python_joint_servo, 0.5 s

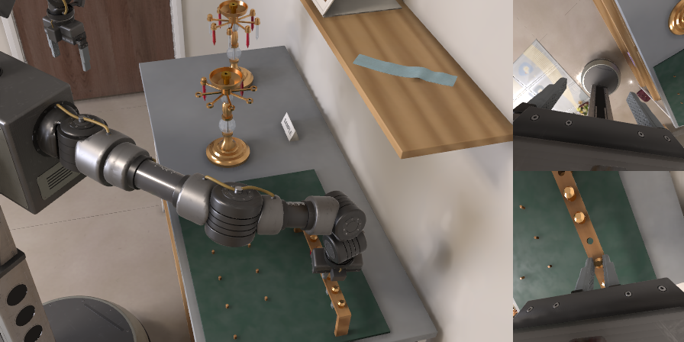R joints 81 91 -100 59 -66 28 -156, 323 -759 108, 26 22 -94, 63 -78 -1, 17. L joints 135 20 -102 130 -64 34 -157, 368 120 364, 0 0 -100, 0 -100 0, 110. Torso joints 763. Base. Camera -570 -1138 1312, 61 41 -68, 57 -82 1
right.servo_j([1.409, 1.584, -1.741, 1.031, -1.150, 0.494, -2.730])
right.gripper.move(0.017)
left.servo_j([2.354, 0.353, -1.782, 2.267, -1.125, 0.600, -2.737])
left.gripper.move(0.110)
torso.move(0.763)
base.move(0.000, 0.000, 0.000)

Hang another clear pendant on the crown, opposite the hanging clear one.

right.servo_j([1.312, 1.590, -1.585, 1.029, -1.212, 0.467, -2.752])
right.gripper.move(0.000)
left.servo_j([2.349, 0.353, -1.783, 2.272, -1.123, 0.593, -2.734])
torso.move(0.766)
